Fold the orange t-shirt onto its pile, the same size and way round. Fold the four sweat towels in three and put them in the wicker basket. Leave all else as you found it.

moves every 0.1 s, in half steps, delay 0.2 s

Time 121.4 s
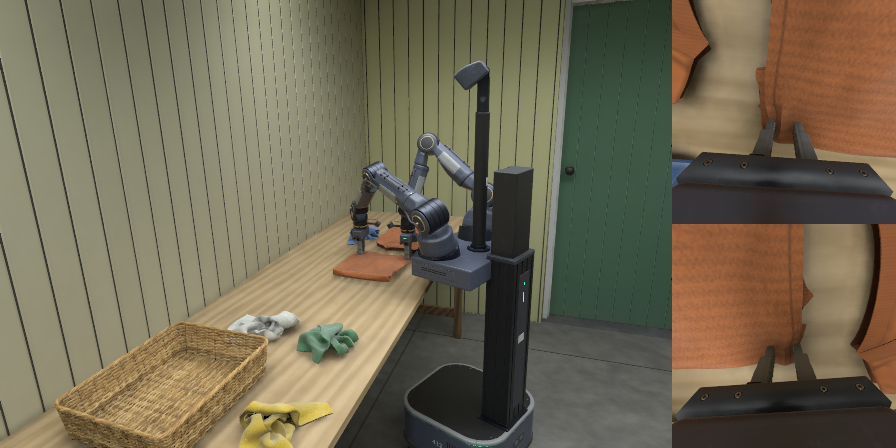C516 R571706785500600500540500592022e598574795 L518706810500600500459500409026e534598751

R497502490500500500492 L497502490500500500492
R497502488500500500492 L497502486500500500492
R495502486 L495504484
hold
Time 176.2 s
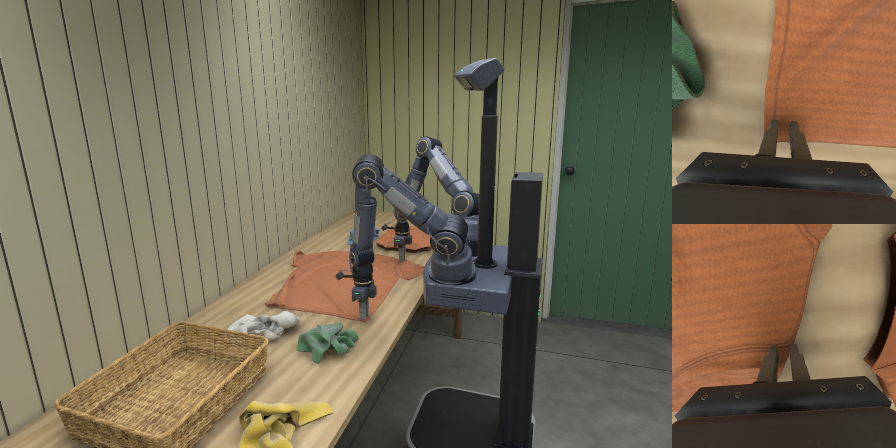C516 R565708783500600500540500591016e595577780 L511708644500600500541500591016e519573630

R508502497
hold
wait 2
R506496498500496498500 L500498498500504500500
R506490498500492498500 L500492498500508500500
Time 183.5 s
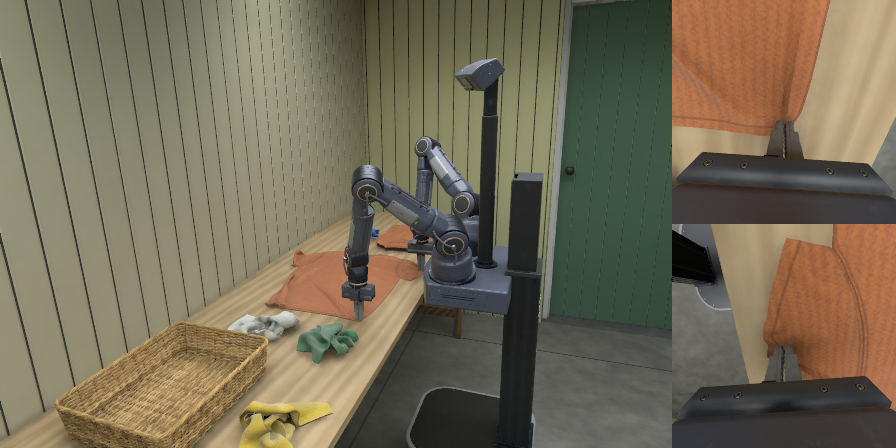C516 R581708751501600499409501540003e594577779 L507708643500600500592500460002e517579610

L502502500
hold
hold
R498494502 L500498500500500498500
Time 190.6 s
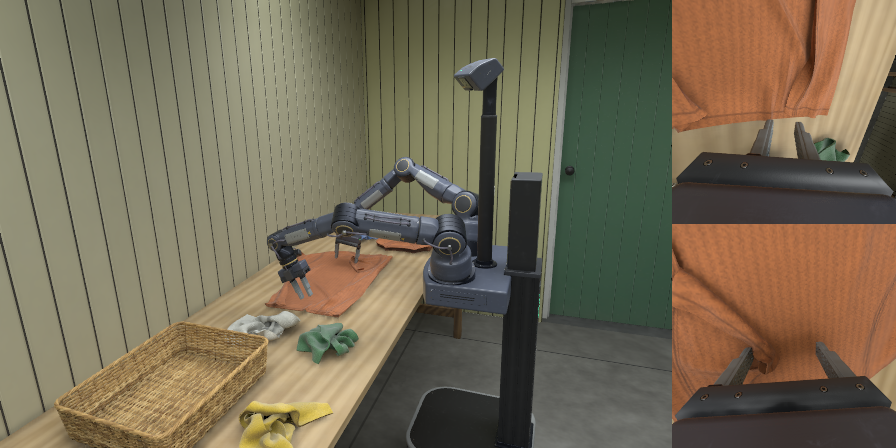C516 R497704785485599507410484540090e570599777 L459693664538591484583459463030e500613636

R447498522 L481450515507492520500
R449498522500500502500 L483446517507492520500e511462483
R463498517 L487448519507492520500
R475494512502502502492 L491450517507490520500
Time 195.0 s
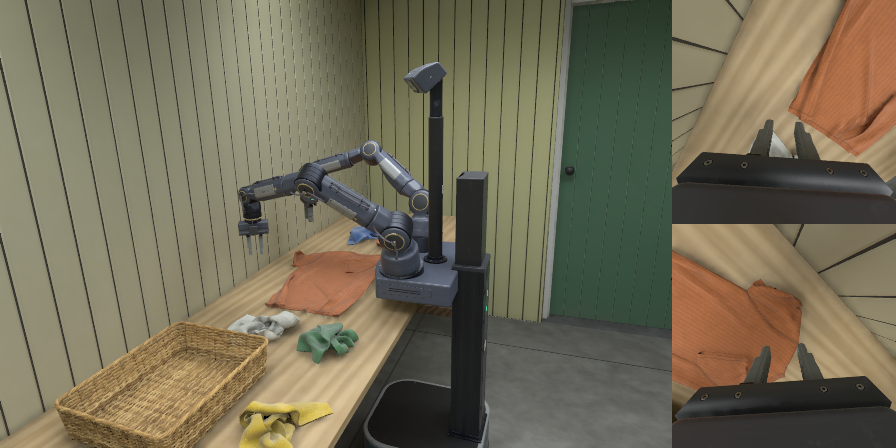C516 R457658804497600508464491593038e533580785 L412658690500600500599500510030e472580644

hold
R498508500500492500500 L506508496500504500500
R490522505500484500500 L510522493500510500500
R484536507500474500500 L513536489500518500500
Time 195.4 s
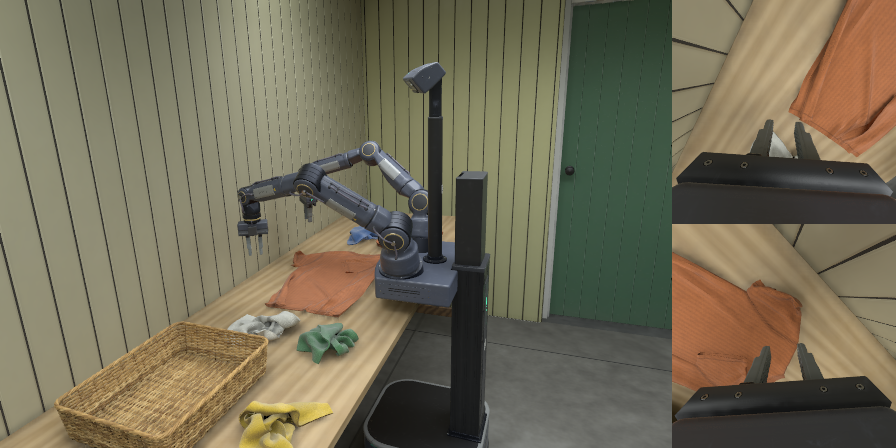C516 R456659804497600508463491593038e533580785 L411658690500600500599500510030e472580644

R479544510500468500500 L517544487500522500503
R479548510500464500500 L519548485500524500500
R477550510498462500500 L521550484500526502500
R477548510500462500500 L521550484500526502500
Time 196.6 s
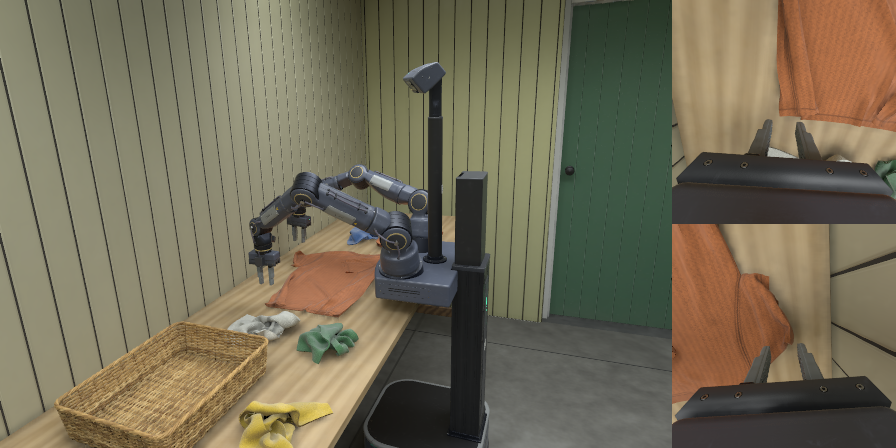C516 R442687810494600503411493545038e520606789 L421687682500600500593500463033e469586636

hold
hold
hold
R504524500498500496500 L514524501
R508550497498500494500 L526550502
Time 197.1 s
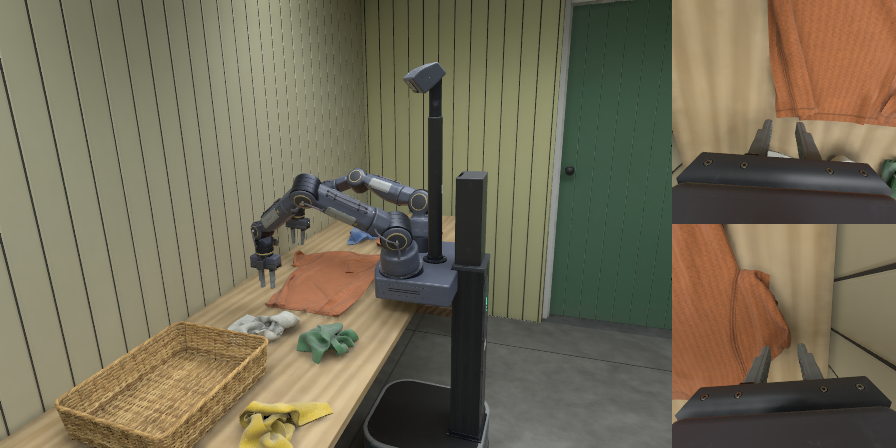C516 R441690811494600503409493540038e518610788 L422690681500600500591500459033e468587636

R512568497497500490500 L532566504
R510558499497500492500 L528558504502500500500
R508538497 L520538501
hold
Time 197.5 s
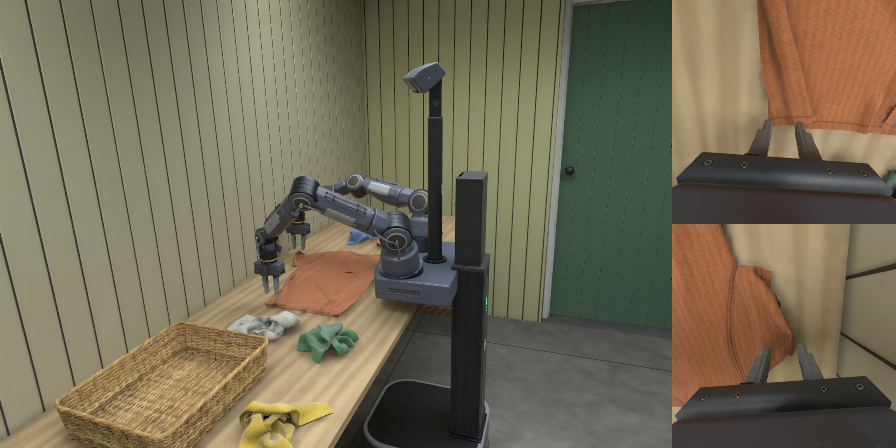C516 R442698811497600501409497541038e516617787 L425698682500600500591500460033e467590637

R504498500500500500500 L502498500
hold
hold
hold
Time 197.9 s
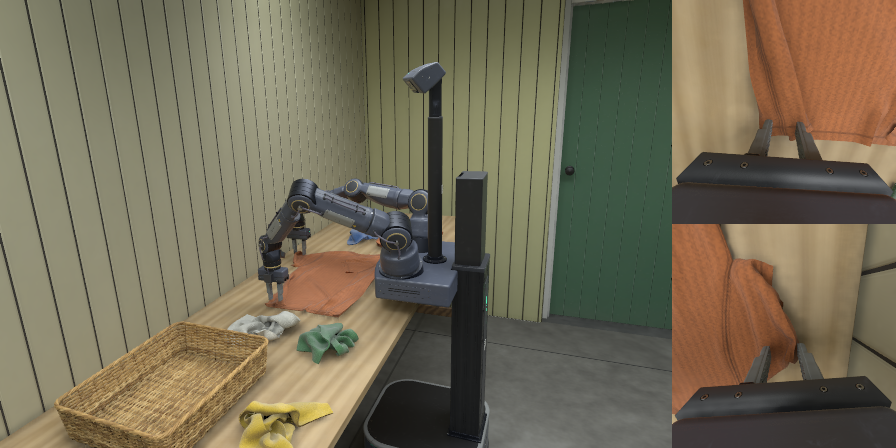C516 R442703810500600500409500540038e514622786 L428703682500600501592500460033e466591637

hold
R504502498 L502502500
R504504498 L502504500
R504506500 L502504500
R502504500 L502504500
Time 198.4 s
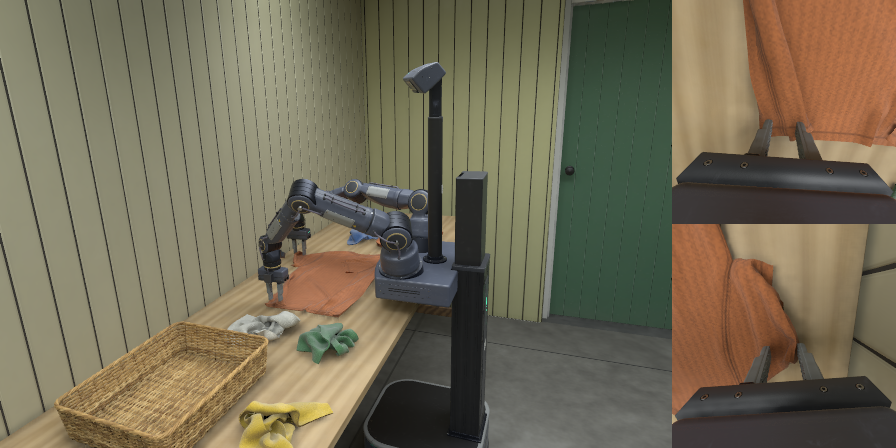C516 R442703810500600500408500540038e514622786 L428703682500600501592500460033e466592637

R502504500 L502504500
R502504498500500500497 L502504498
R504506498500500500509 L502504498
R504506498 L502506500
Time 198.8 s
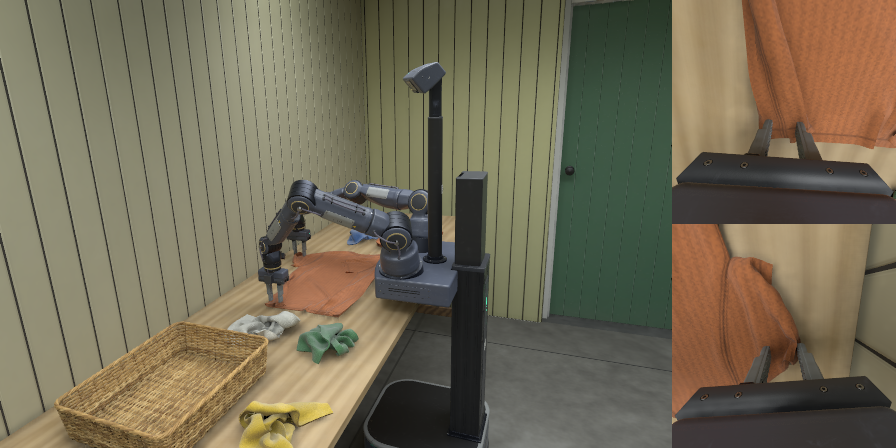C516 R442705810500600500409500540038e514623785 L428704682500600501592500460033e465592638

R504506500 L502506500
R502506500 L502506500
R502506500 L502504500
R504504498 L502504500
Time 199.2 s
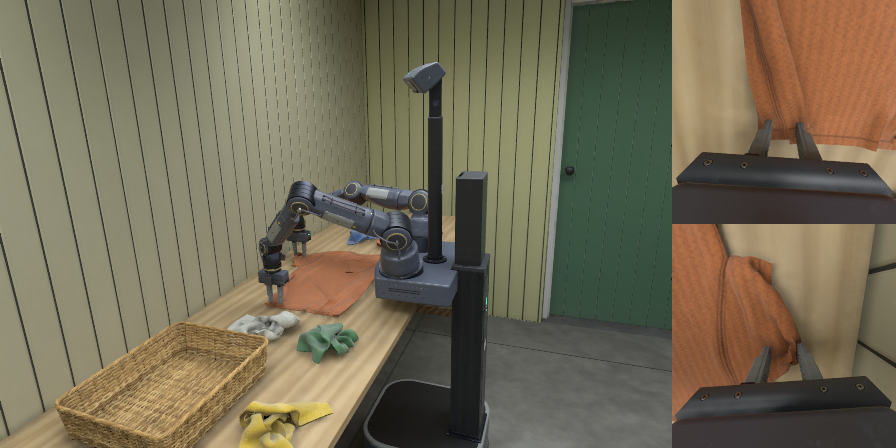C516 R442706810500600500409500540037e514624785 L428706682500600501591500460033e465593638

R504504498 L502504500
R504504500
R502506500
R504506500500500500492 L502502500500500500494
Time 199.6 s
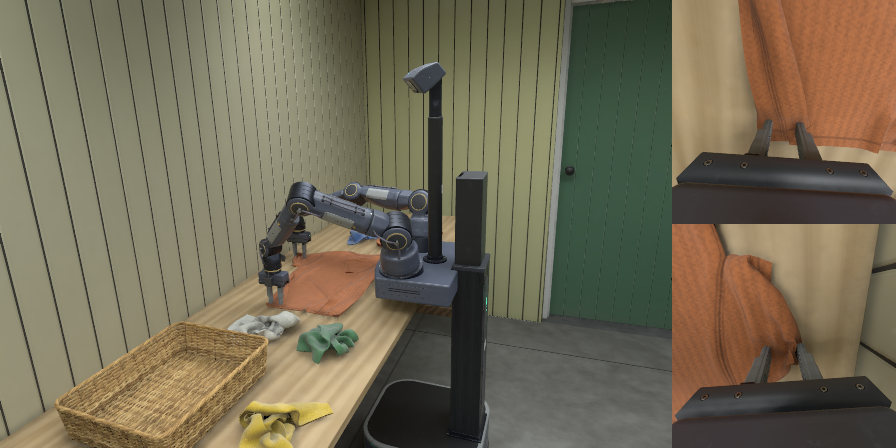C516 R442708810500600500409500540037e514625785 L428707682500600500592500460033e465594638

R508504497
R510504495500500500490 L500502500500500500490
R512506495500500500490 L502504500
R512506495500500500490 L502504500500500502491
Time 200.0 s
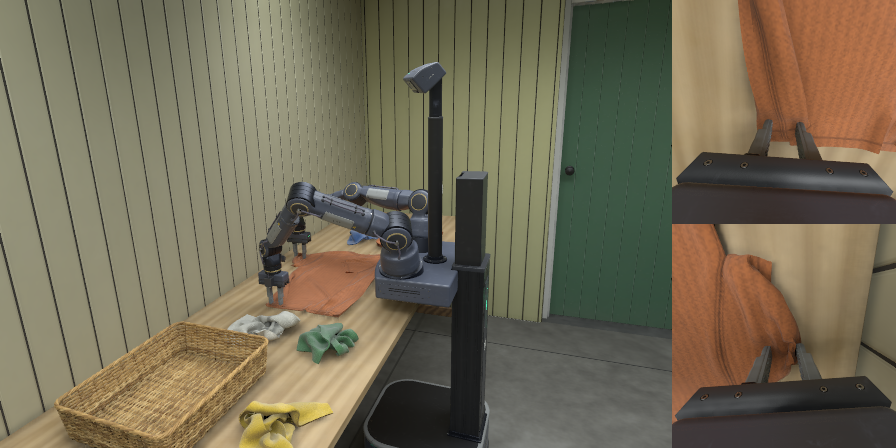C516 R443708810500600500409500540028e514625785 L428707682501600500592500460027e464594638

R514504495 L502502500500500502490
R514506495500500500491 L500504500500500500493
R516506495500500498491 L500504500500500500493
R516506493
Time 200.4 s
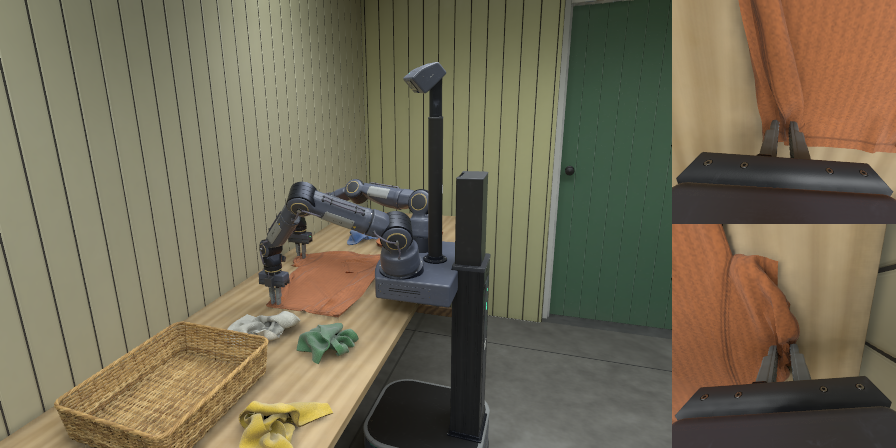C516 R444708809499600500409499540012e515622787 L428707682500600500592500460008e464594639

hold
L502502500
R506504498
L502504500
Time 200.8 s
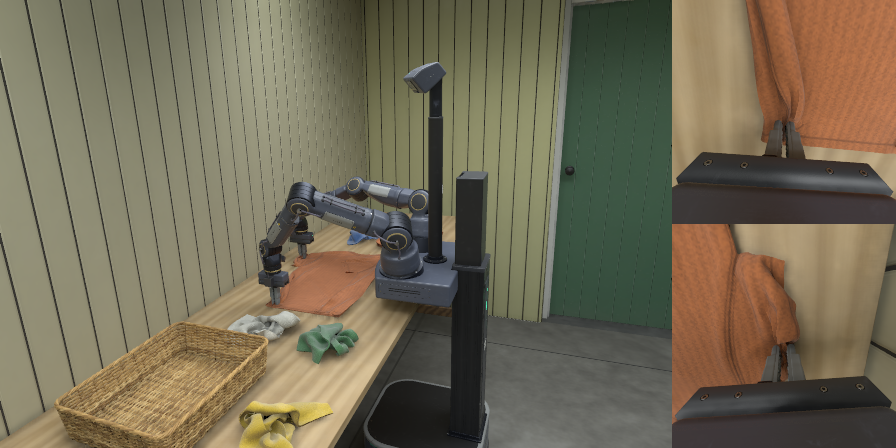C516 R446708809500600500409499540008e516620788 L428707682500600500592500460005e464594639

R506506498
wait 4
R508498495500500502500 L494500502
R512488495 L484494505
R518472493502500504500 L474486506500500498495
R521458490502500506500 L468480506498500496500
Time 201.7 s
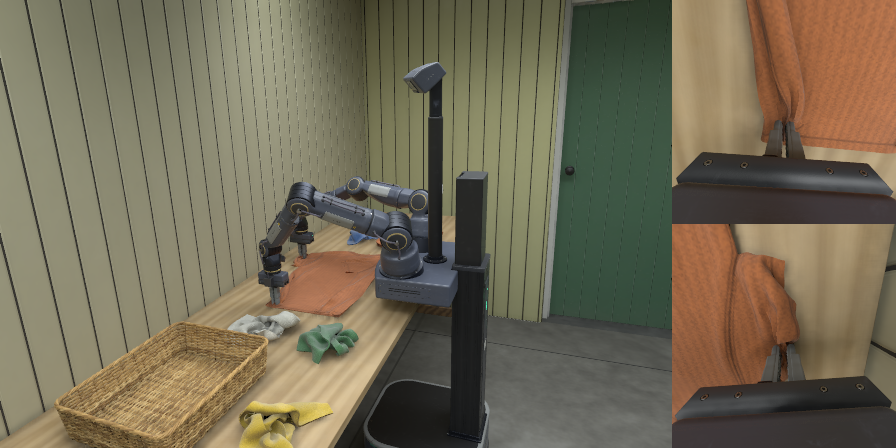C516 R446707809499600500409499540008e517619789 L427707682500600500592500460005e464594639

R529444488505500510495 L466474506498500496500
R537438485505500512500 L467468508498500496500
R543434483505500512500 L472466506498500496500
R545438481505500512500 L482468501
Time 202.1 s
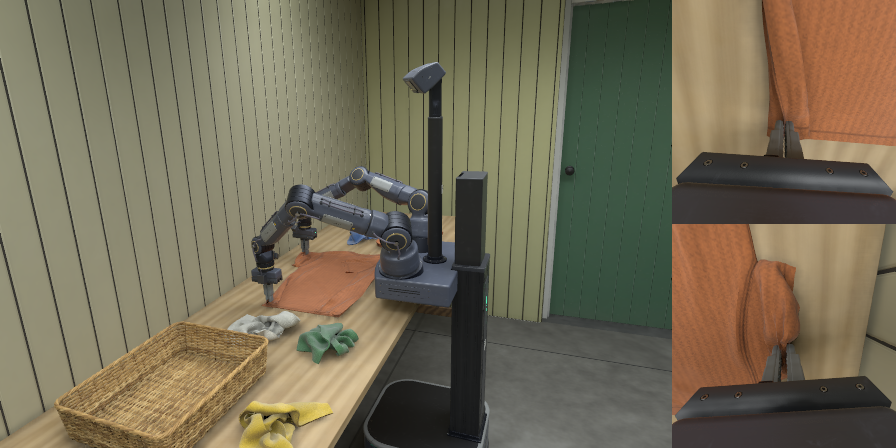C516 R450700807495600502409494540007e523607792 L421704684503600499592497460002e463597640

R547446479505500510500 L494470498500500502500
R551450478503500510500 L504468496503500508500
R558456476503500510500 L517466491505500514500
R564462473505500512500 L531466484507500518500
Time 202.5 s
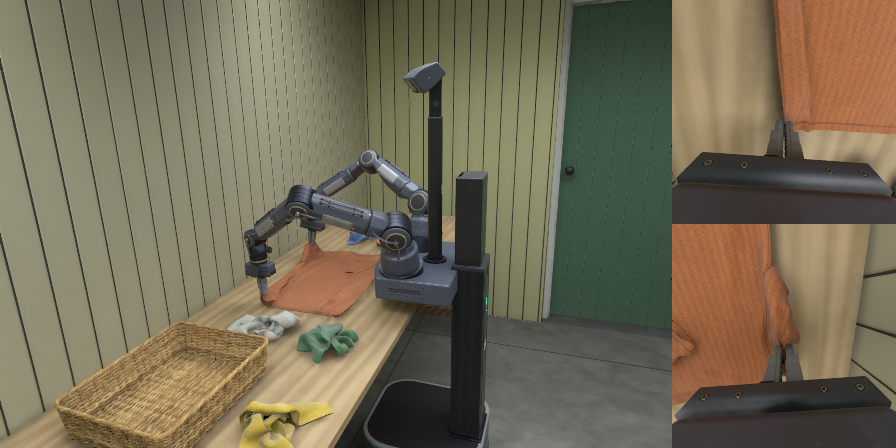C516 R459688803486599506410485540005e534588793 L416697684504600498591496460002e463596641

R564470471505498512500 L543470479509500519500
R564476471505498512500 L549474478509500519500
R564486473505500510500 L547482479509500519500
R564496473505500510500 L541492483509500519500
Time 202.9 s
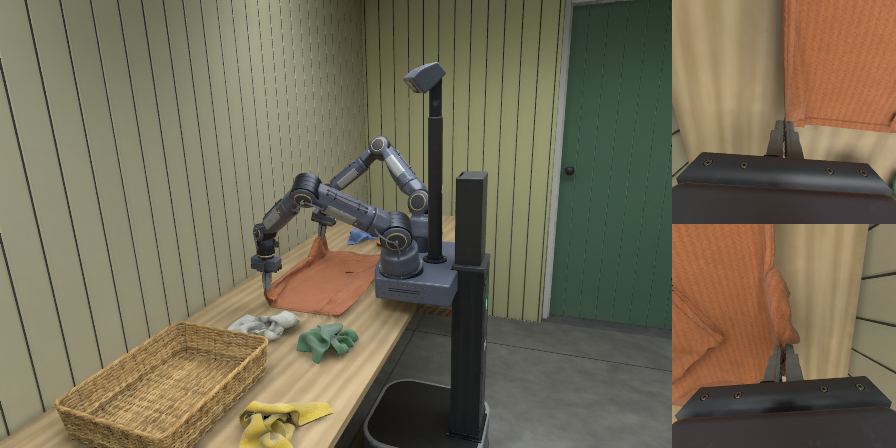C516 R471680798478597509411476539005e546574791 L422691682493600503591508460002e470585635

R564504471505500510500 L537504483509500519500
R564510471505500512500 L535512485508500521500
R560518475505500512500 L533518486508500521500
R555524478505500510500e489476457 L531520488507500520500e519472565
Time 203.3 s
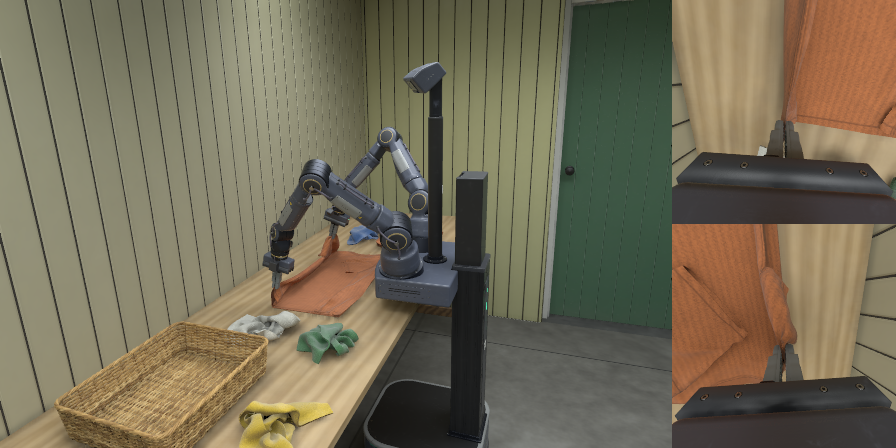C516 R484679792471595513413468538005e554565785 L430689678479597510589524461002e478574632

R545524481503500508500e479486463 L531520488507500512500e509486541
R533520484502500506500 L525518490505500508500e493506490
R527520486502500504500 L515512491503500510500e484522449
R521518490502500504500 L512510493505500512500
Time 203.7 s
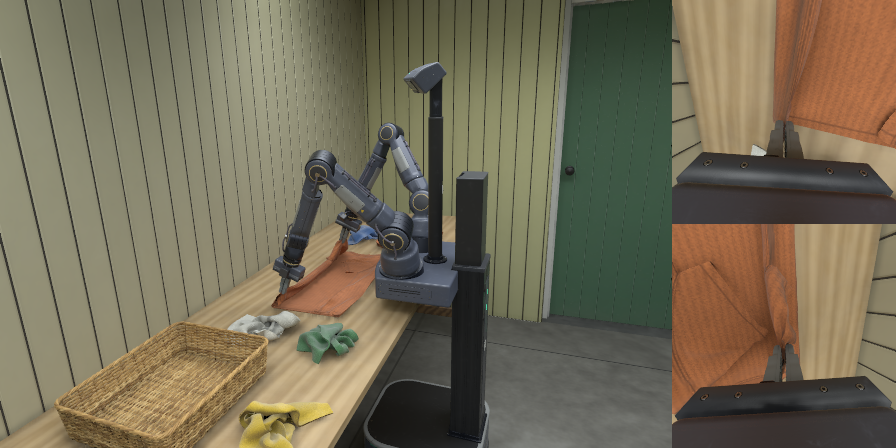C516 R495683788464592516416461537005e554560777 L436693675467593515585536462002e481569641

R522520494502500506500 L512508495505500512500
R529532490503500510500 L518516493507500514500
R535544485505500512500 L521524492507500516500
R533548484505500512500 L523528490507500518500
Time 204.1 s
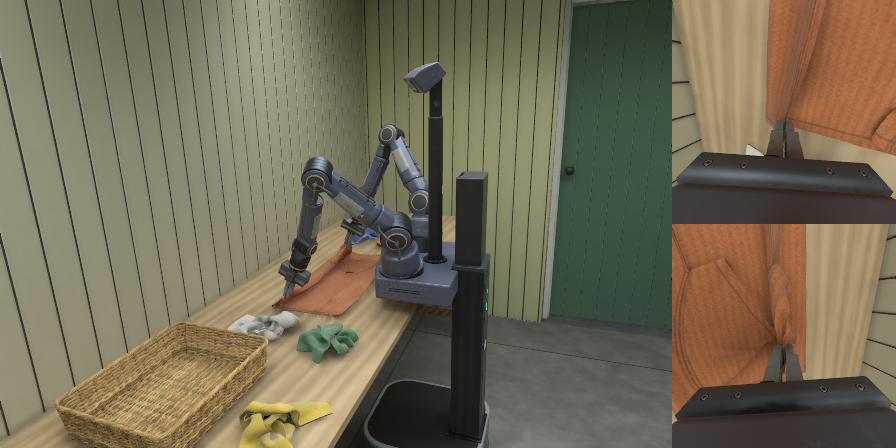C516 R500687785462591517416458536005e556563784 L439696673461590517583543463002e478574630

R527544486505500512500 L520526493507500516500
R521538490503500510500 L516522493507500514500
R518532493503500508500 L514520495505502512500
R514524493 L512514495503502508500
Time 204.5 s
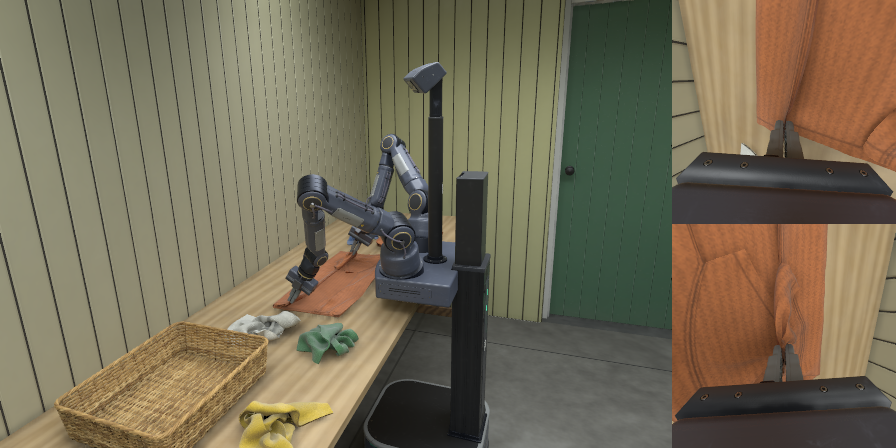C516 R506697782455587520420451535005e558577799 L444701672451585521578553466002e474586616

R510516495502500504500 L508510497502500506500
R506508498
hold
L502498500
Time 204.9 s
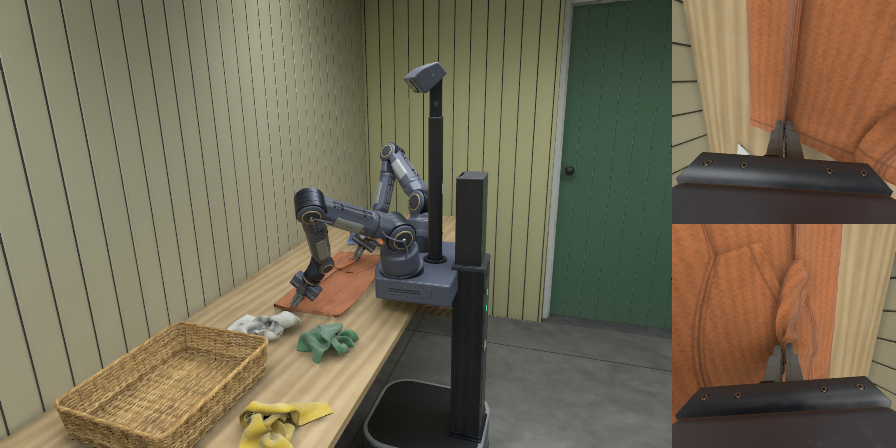C516 R509702781452585521422448534005e558586806 L446705671446581524574559467002e472594611

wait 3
R502500500
R502500502
hold
R502500500
hold
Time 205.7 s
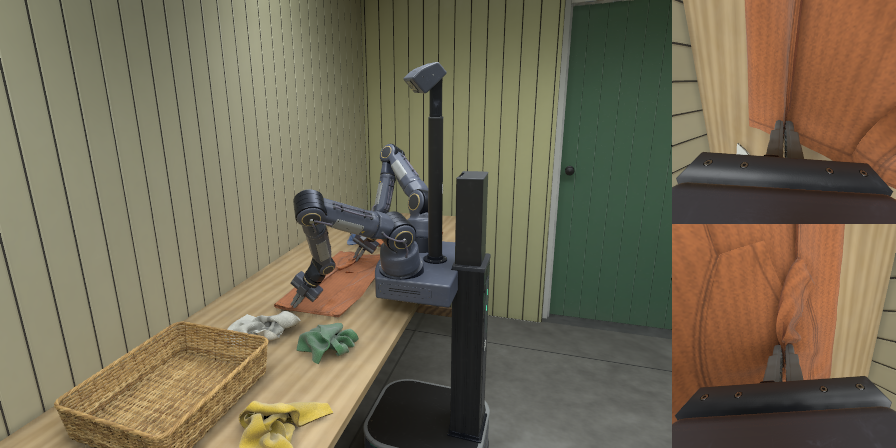C516 R509703781452585521422447534005e558587806 L446705671446581524574559467002e472595610

hold
hold
R502498500500500500525 L502498500500500500528
hold
hold
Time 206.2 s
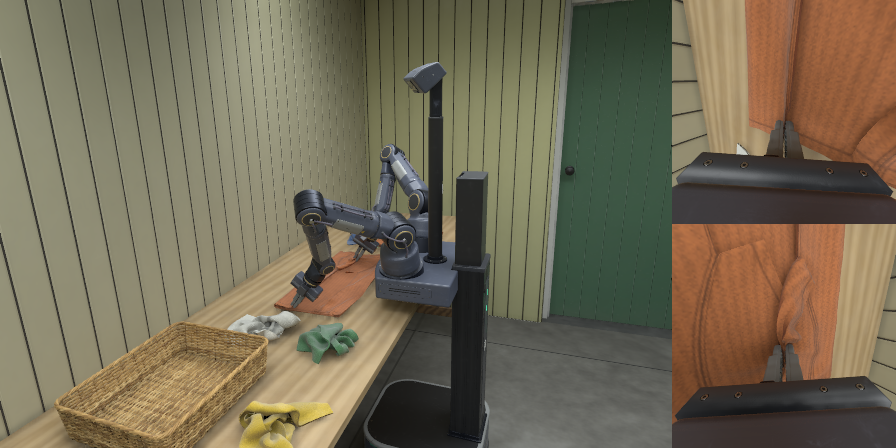C516 R509703781452585521422447534005e558587806 L446705671446581524574559467002e472595610

hold
hold
hold
hold
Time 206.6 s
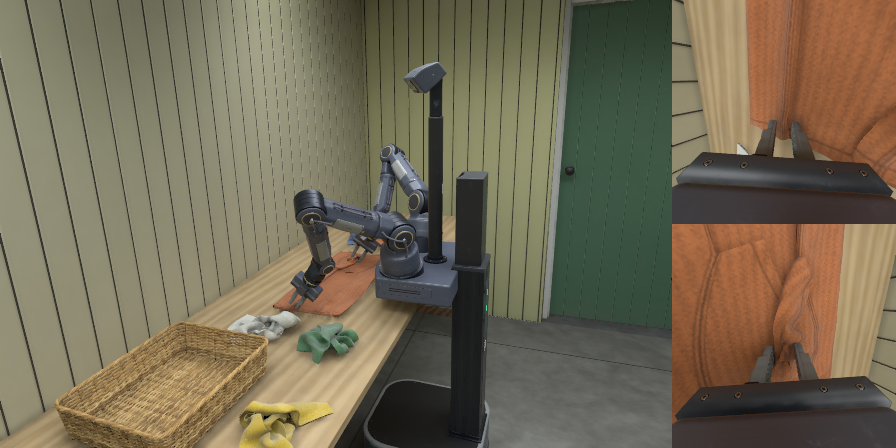C516 R509703781452585521422447534030e558587806 L445704671446580524573559467027e472595610

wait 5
L504504498
R508492497e510496501 L510492495500500496500
R514484495e520490501 L516478493497500490503
R512476495500500498500e517476491 L516466493495504488500
R504472496498500494500 L510460495493510486503
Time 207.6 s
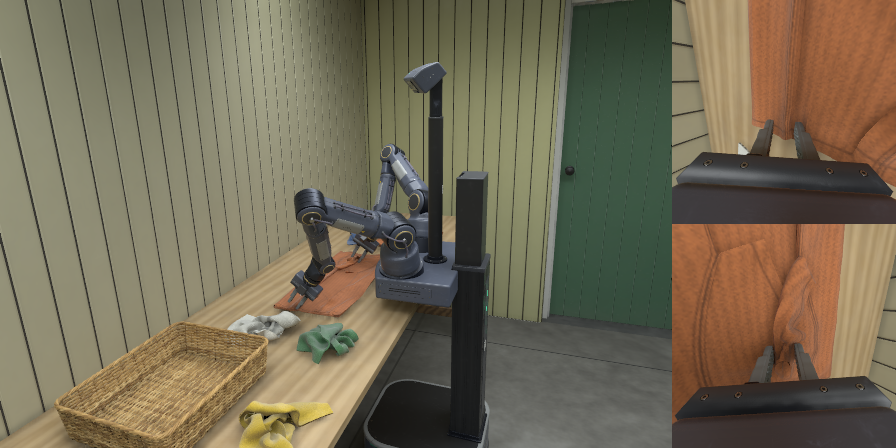C516 R510702781452585521422447534030e559587806 L446704671446581524574559467030e473593610

R496474496495500492500 L504462498491514485500
R488474497495500490500 L500462500491514485500
R478478500495500490500 L496468502491514485500
R468478498497500490500 L494474502493514484503
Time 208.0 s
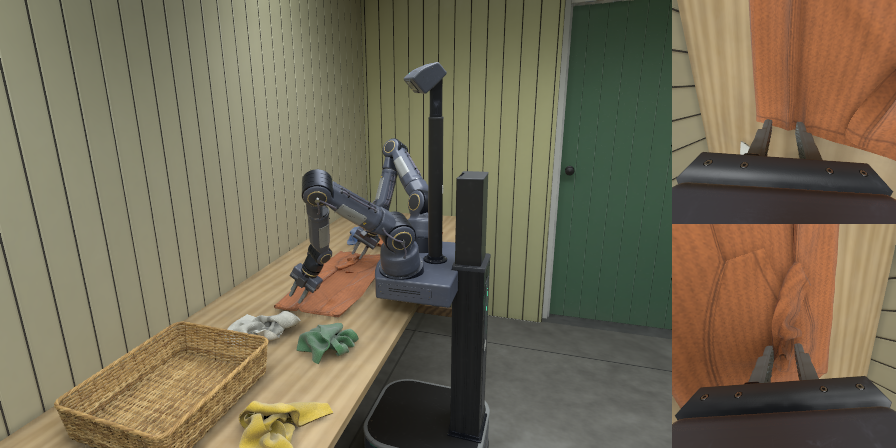C516 R510697780455587520420450535030e561580802 L448697670456587522577549460033e479579616

R468482500497500492500 L494482504495512486500
R470486500498500494500 L492486505495508492500
R484492501 L492490503
hold
